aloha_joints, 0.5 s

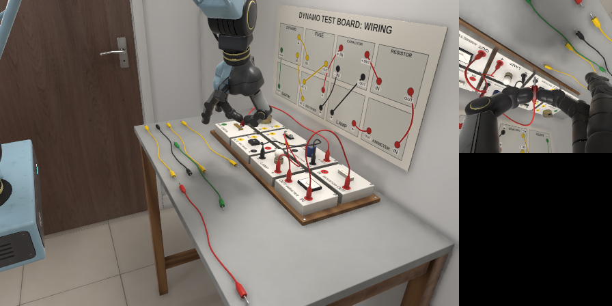R joints 54 36 72 118 139 -40 99, 662 71 168, 23 20 -95, -51 86 6, 4, tips 0 -16 158, 30 98 175, 0 11 161, -30 94 176. Torso joints 479. Camera 241 -652 503, 42 79 -46, 89 -46 0
[0.947, 0.630, 1.261, 2.066, 2.423, -0.691, 1.734, 0.02, 0.000, -0.016, 0.158, 0.030, 0.098, 0.175, 0.000, 0.011, 0.161, -0.030, 0.094, 0.176, 0.479]

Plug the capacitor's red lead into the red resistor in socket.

[1.002, 0.902, 1.441, 1.953, 2.392, -0.947, 1.131, 0.00, 0.000, -0.005, 0.152, 0.030, 0.094, 0.177, 0.000, -0.004, 0.152, -0.030, 0.094, 0.176, 0.479]
